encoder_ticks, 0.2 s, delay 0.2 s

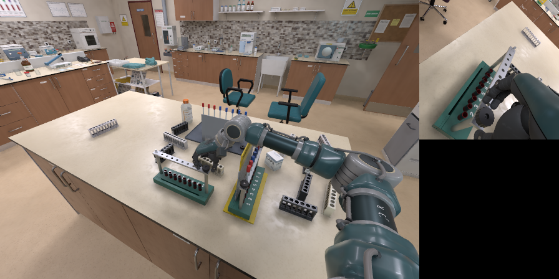R joints 62 68 -61 102 87 -59 -11, 549 -259 188, 0 0 -100, 77 64 0, 41, tips 15 19 124, 24 75 126, 6 75 125, -10 40 63, -22 39 57. Torso joints 898. Base. Head -29 35. Camera 130 -48 656, 71 -39 -58, -48 -88 0
2753,2826,1358,3204,3038,1381,1924,41,15,19,124,24,75,126,6,75,125,-10,40,63,-22,39,57,898,0,0,2048,1723,2452

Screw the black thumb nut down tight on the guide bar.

2751,2819,1367,3179,3090,1371,1836,41,15,19,124,24,75,126,6,74,125,-10,40,66,-21,39,59,898,0,0,2048,1724,2450
